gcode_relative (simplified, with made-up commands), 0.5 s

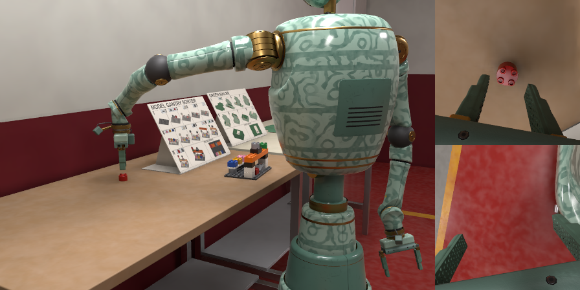R -33 -310 538, -26 -14 -96, 30 93 -21, 110. L 384 627 918, -1 0 -100, 98 -19 -1, 46. Base. Camera -1252 835 1301, 93 -33 -19, -33 -94 -1

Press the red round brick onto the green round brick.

T2 G91 G1 X0.1 Y1.0 Z-31.9
